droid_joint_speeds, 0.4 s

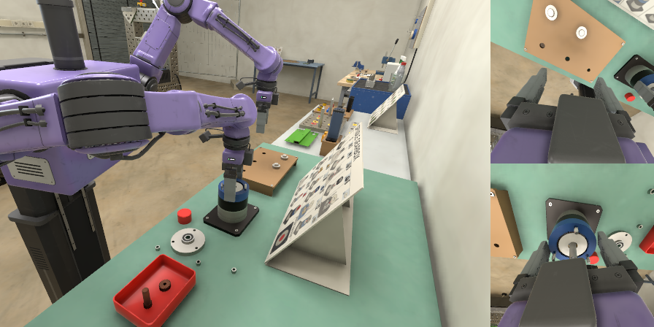R joints 108 13 73 94 80 91 -131, 453 28 105, 0 0 -100, 1 -100 0, 94. L joints 160 20 3 103 -4 -70 28, 491 310 197, 0 0 -100, 0 -100 0, 94. Torso joints 740. Base. Camera 562 -557 488, -12 88 -46, 98 17 7

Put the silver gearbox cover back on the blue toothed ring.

[0.22, 0.10, 0.10, 0.08, 0.11, 0.20, -0.05, 0.00, 0.01, 0.00, 0.00, 0.01, 0.00, 0.00, 0.00, 0.00, 0.000, 0.000, 0.000, 0.000]
